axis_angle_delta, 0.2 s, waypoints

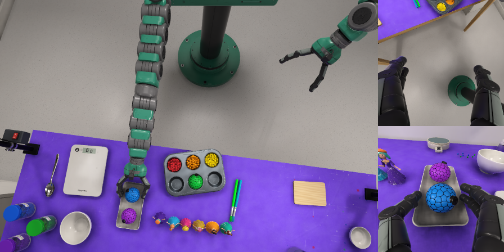R 1087 -416 791, 89 -18 -42, -14 -98 11, 75, tips 0 -47 145, 12 45 146, -12 45 146. L 646 229 1027, 32 -45 -84, -65 -74 16, 126, tips 0 75 145, 12 -74 147, -12 -74 147. Camera 1014 -174 1777, -22 0 -97, 0 100 0

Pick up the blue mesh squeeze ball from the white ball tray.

right rotation: -0.42 -0.77 0.47 0.2; gripper: 7.5; thumb: 0.0 0.0 0.0; index: 0.0 0.0 0.0; middle: 0.0 0.0 0.0
left position: 0.0 0.0 0.0
